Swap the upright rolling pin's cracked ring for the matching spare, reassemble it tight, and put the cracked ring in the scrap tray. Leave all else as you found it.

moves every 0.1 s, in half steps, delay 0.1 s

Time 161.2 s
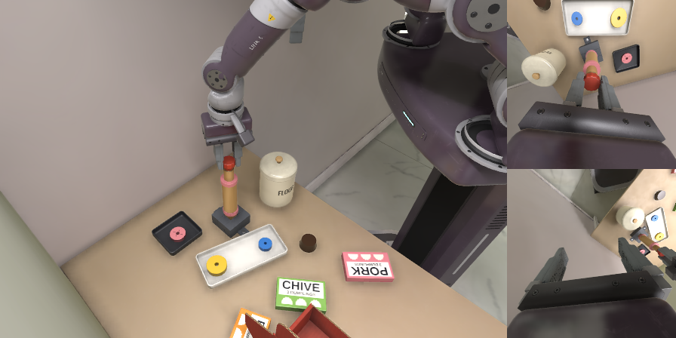C546 R527598460501600500506500400094e578494452 L489641390500600500402500481029e536533375

L502498499500606500500
L502498499500500500500
hold
hold
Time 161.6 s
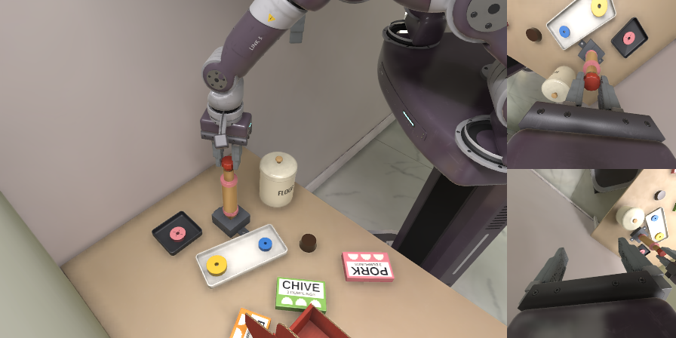C546 R527598460501600500506500400094e578494452 L489641390500600500401500514029e535533375

hold
hold
L502498499500498500522
hold
hold
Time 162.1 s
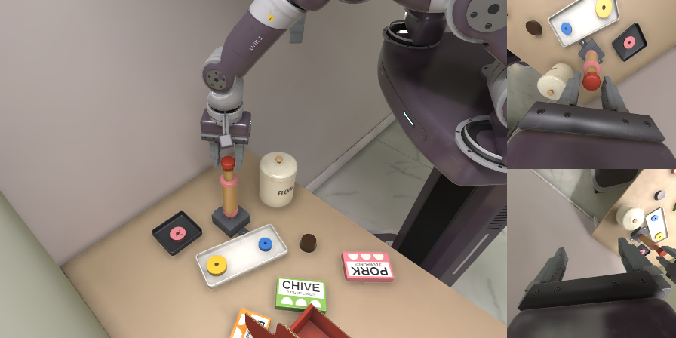C546 R527598460501600500506500400094e578494452 L489641390500600500401500512051e535533375

hold
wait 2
L503490501
L503482501
L502472499
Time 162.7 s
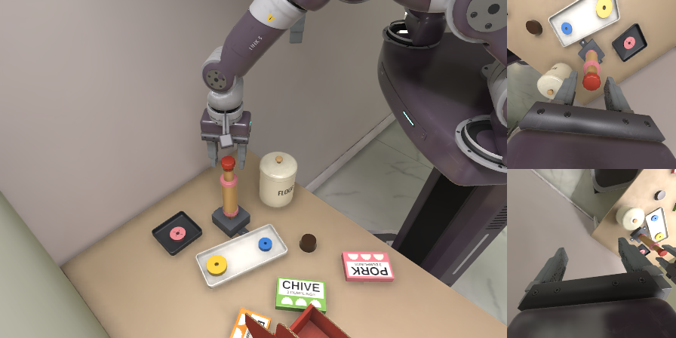C546 R527598460501600500506500400094e578494452 L489640390500600500401500511051e536533375

L505464497
L520456494
L537454490
L558464482
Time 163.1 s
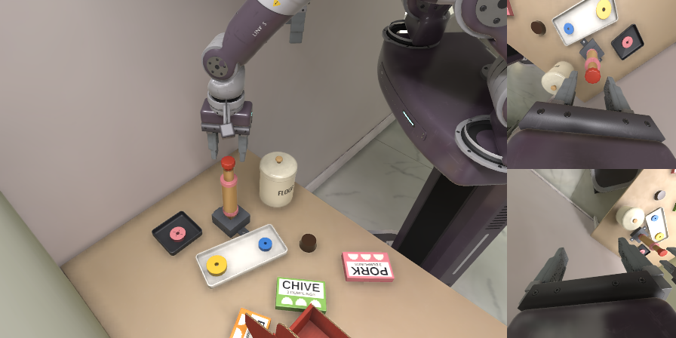C546 R527598460501600500506500400094e578494452 L490633389500600500401500511051e539528374

L572478478
L567490481
L549496486
L526500492
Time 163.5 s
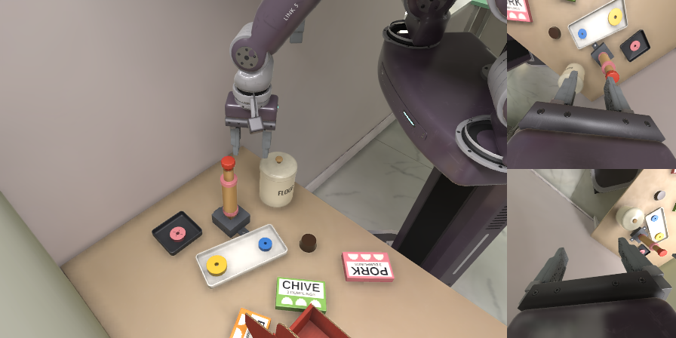C546 R527598460501600500506500400094e578494452 L503628386499600500401499511051e546518372

hold
hold
hold
hold
